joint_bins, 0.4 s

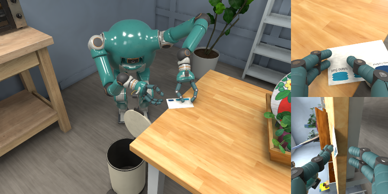R joints 83 2 -2 103 -144 67 -20, 667 116 752, 56 81 -18, -11 -15 -98, 34, tips 0 -26 145, 12 25 146, -12 25 146. L joints 3 145 37 100 -98 39 -35, 715 244 770, 73 -2 -68, -16 -98 -14, 29, tips 0 22 145, 12 -22 147, -12 -25 148. Torso joints 137. Camera 1533 -65 1468, -77 9 -63, 11 99 1

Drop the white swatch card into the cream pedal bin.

128 128 128 128 128 128 128 69 128 128 128 128 128 128 128 128 128 128 131 129 129 127 129 132 59 128 129 128 128 128 128 128 130 127 128
